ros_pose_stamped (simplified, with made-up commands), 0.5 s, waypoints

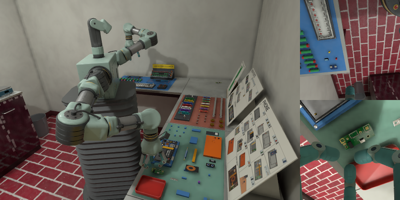R 284 -455 849, 0 0 -100, 10 -100 0, 20, tips 0 -24 133, 13 8 133, -13 7 133. L 164 587 1123, 0 0 -100, 0 -100 0, 142, tips 0 82 147, 71 -41 147, -71 -41 147. Base. Camera 281 -1075 1450, 1 91 -42, 100 -4 -6
right_pose: {position: {x: 0.2840, y: -0.4548, z: 0.8488}, orientation: {x: -0.999, y: -0.048, z: 0.002, w: 0.000}}
right_gripper: {position: 0.0203}
right_thumb: {thumb_x: 0.0000, thumb_y: -0.0243, thumb_z: 0.1325}
right_index: {index_x: 0.0133, index_y: 0.0077, index_z: 0.1326}
right_middle: {middle_x: -0.0128, middle_y: 0.0074, middle_z: 0.1326}
left_pose: {position: {x: 0.1642, y: 0.5871, z: 1.1227}, orientation: {x: 1.000, y: 0.000, z: -0.001, w: 0.000}}
left_gripper: {position: 0.1421}
left_thumb: {thumb_x: 0.0000, thumb_y: 0.0820, thumb_z: 0.1466}
left_index: {index_x: 0.0711, index_y: -0.0411, index_z: 0.1465}
left_middle: {middle_x: -0.0711, middle_y: -0.0410, middle_z: 0.1465}
base: {forward: 0.0000, left: 0.0000, turn_left: 0.000}

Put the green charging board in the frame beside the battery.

right_pose: {position: {x: 0.2841, y: -0.4544, z: 0.8423}, orientation: {x: -0.999, y: -0.048, z: 0.002, w: 0.001}}
right_gripper: {position: 0.0126}
right_thumb: {thumb_x: 0.0000, thumb_y: -0.0142, thumb_z: 0.1326}
right_index: {index_x: 0.0121, index_y: 0.0069, index_z: 0.1332}
right_middle: {middle_x: -0.0118, middle_y: 0.0071, middle_z: 0.1321}
left_pose: {position: {x: 0.1642, y: 0.5879, z: 1.1227}, orientation: {x: 1.000, y: 0.000, z: -0.001, w: -0.001}}
base: {forward: 0.0000, left: -0.0002, turn_left: 0.000}
